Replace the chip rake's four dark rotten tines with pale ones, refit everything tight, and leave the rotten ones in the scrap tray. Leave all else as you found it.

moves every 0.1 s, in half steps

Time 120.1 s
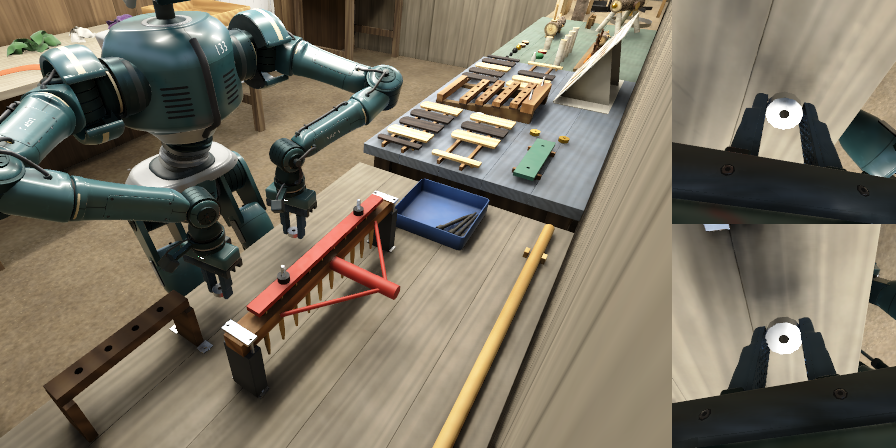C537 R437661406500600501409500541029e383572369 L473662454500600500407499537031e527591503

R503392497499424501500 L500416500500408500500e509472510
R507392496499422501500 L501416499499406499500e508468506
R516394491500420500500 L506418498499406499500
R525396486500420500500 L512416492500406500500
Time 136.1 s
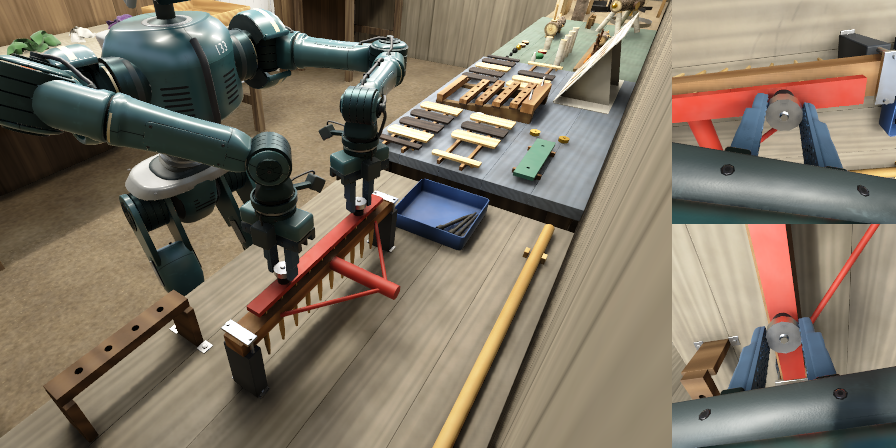C537 R475627383500600500580500440029e405547379 L510627431500600499587501550031e529575504

R496500501501594499500 L500500497501598499500
R496500501501574499500 L500500497501576499500
R496500501500542500500 L500500497501544499500
R496500501500516500500
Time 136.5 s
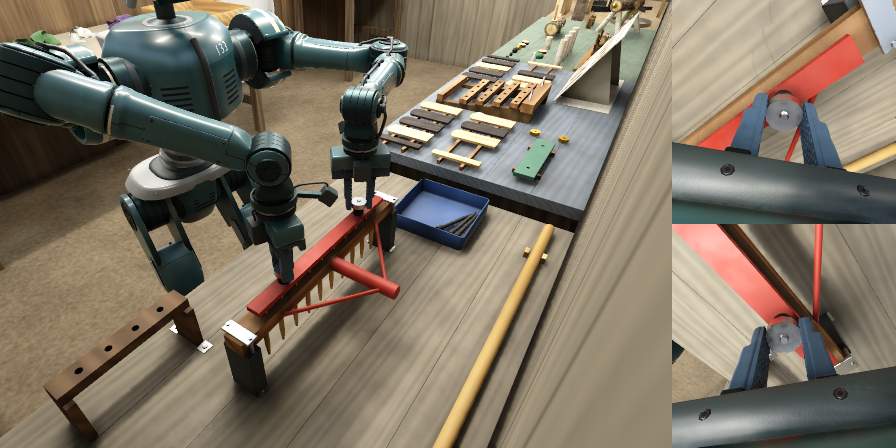C537 R475627383500600500547500412029e405545381 L510627431500600500600500507031e529575504

L500500497499504499500
hold
L500500497499502499500
R500500500500500500500
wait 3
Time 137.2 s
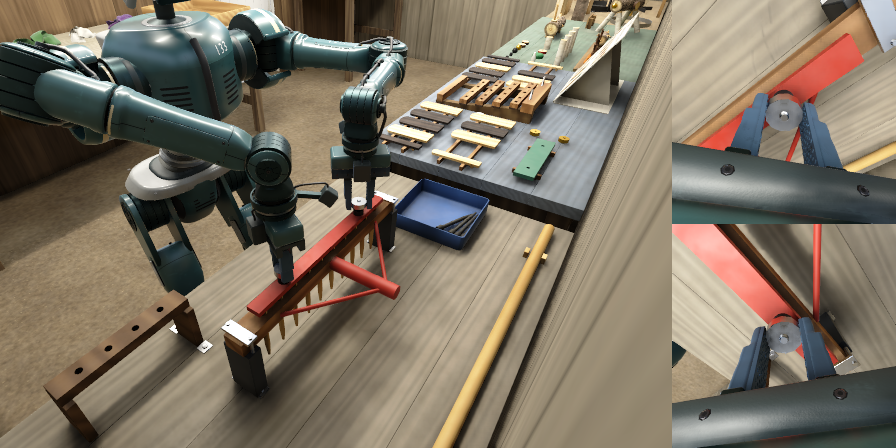C537 R475627383500600500546500411029e405545381 L510627431500600500600500507031e529575504

R497500500500470500512 L500500497499476499510
R497500500500440500500 L500500497499448499500
R497500500500412500500 L500500497499420499500
R500500500499396501500 L500500500499404499500
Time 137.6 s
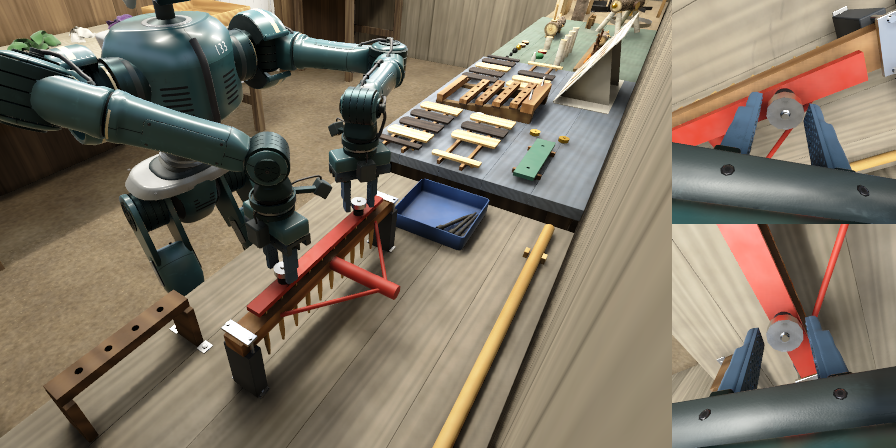C537 R475627383500600500576500435041e404547380 L510627431500600500591500540041e529576504

R500500500499390501500 L500500500499398499500e500498500
R501502501500386500500 L500498500499394499500
R500502500500386500500 L500498500497392500500
R500502500499386501500 L500500500497392500500e501498501
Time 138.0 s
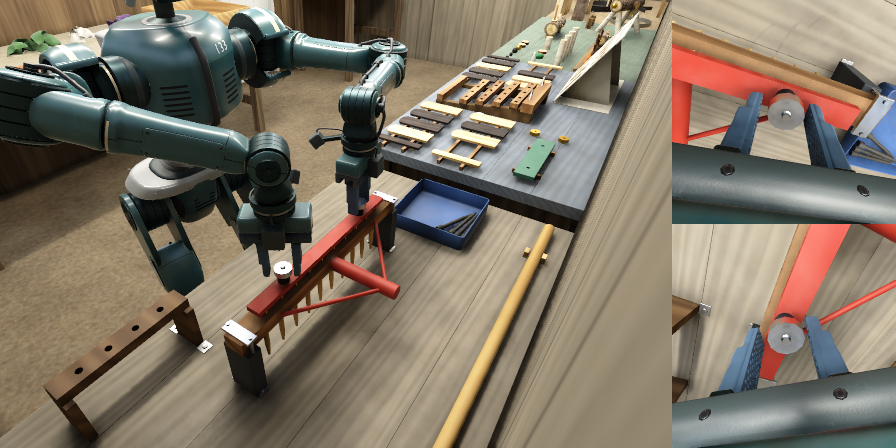C537 R475628383500600500599500511041e403551377 L510627431501600499538500592041e529576504

R501500499497384500500e496514496 L503500500499394499500
R500500500500384500500 L500498500500394500500
R500498500500386500500 L500498500499394501500
R500502500500386500500 L500502500499392501500
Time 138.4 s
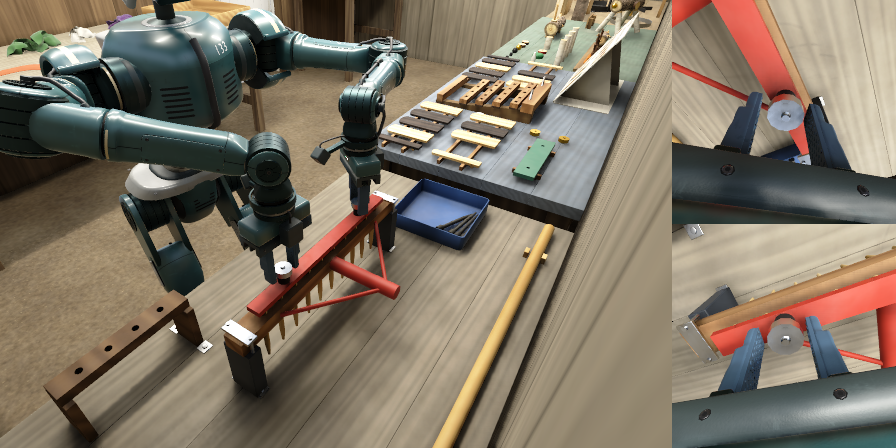C537 R475627383500600500558500582041e402554376 L510627431501600499462501593041e529576504

R500502500500386500500 L500500500499394499500
R500500500499386501500e500510497 L499500501499394499500
R500500500499386501500 L499498501497394500500
R501500501500386500500 L501500501499394501500e500500500
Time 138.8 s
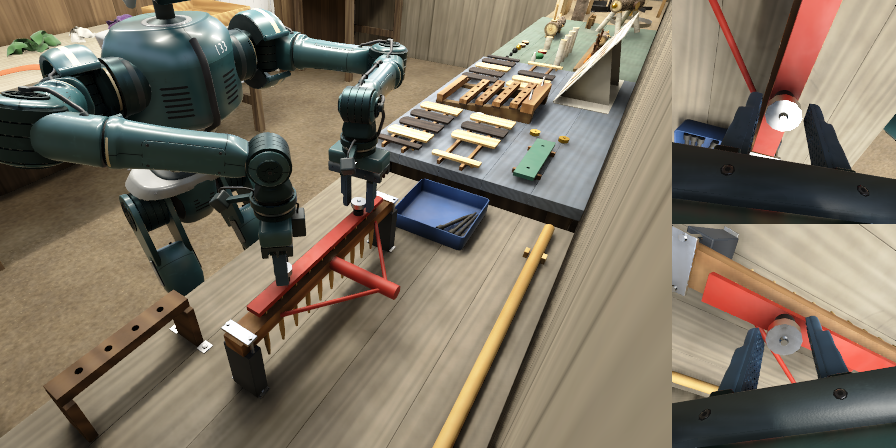C537 R475627383500600500478500598041e402557375 L510627431501600499408501539041e529577504

R500500500500386500500 L500500500499394501500
R500500500500384500500 L499500499499392499500
R500502500500386500500 L500500500499394499500e500500500
R500500500500386500500 L500500500499394501500
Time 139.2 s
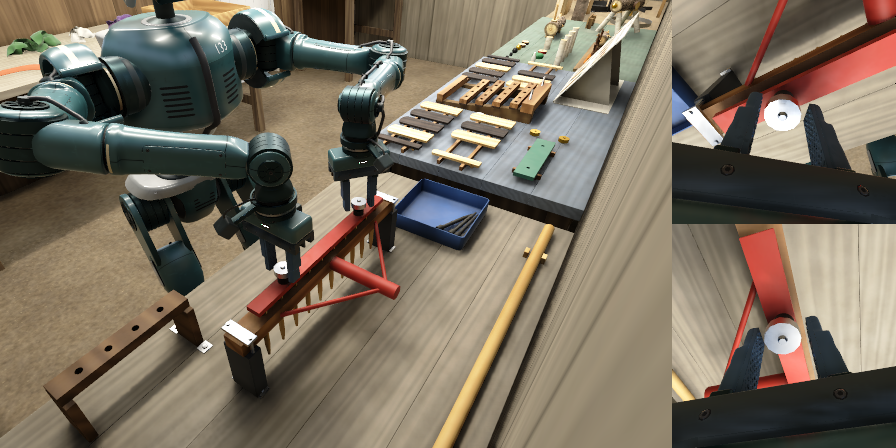C537 R475628383500600500413499550041e402560374 L510627431501600500407501464041e529577504

R500500500499386499500e499506499 L500500500499394501500
R500500500497386500500 L500500500500394500500e500500500
R500500500499386501500 L500498500499394499500
R500500500499384501500 L500498500497392500500
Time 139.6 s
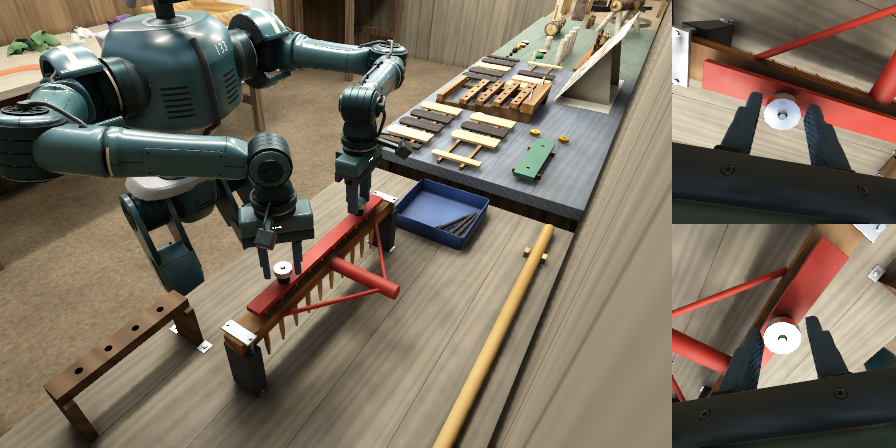C537 R475628383500600500405500469041e402562374 L510627431501600500459500409041e529577503

R501500499500386500500 L499500501497394500500e500502500
R500502500500388500500 L500500500499394501500
R500500500500406500500 L500500500499396501500
R500500500499426501500 L500500500500398500500e500500500
